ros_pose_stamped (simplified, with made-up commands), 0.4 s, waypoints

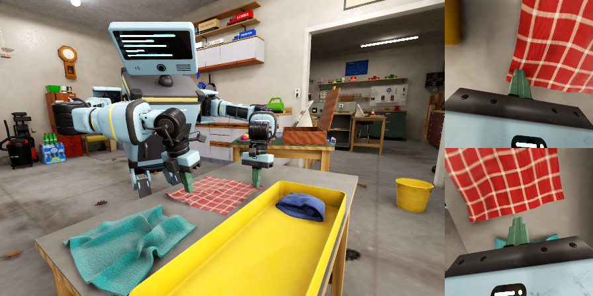R 593 -102 69, -9 24 -97, 94 35 0, 0. L 583 180 14, 4 -10 -99, -93 -36 0, 0. Base. Camera 1165 -348 302, -83 54 -18, 55 84 -2
right_pose: {position: {x: 0.5933, y: -0.1018, z: 0.0686}, orientation: {x: -0.566, y: -0.814, z: -0.076, w: 0.107}}
right_gripper: {position: 0.0000}
left_pose: {position: {x: 0.5831, y: 0.1804, z: 0.0142}, orientation: {x: 0.822, y: -0.566, z: 0.045, w: 0.031}}
left_gripper: {position: 0.0000}
base: {forward: 0.0000, left: 0.0000, turn_left: 0.000}

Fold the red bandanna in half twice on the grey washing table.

right_pose: {position: {x: 0.5932, y: -0.1019, z: 0.0678}, orientation: {x: -0.566, y: -0.814, z: -0.076, w: 0.108}}
left_pose: {position: {x: 0.5897, y: 0.1833, z: 0.0142}, orientation: {x: 0.822, y: -0.567, z: 0.044, w: 0.030}}
left_gripper: {position: 0.0001}
base: {forward: 0.0000, left: 0.0001, turn_left: 0.000}
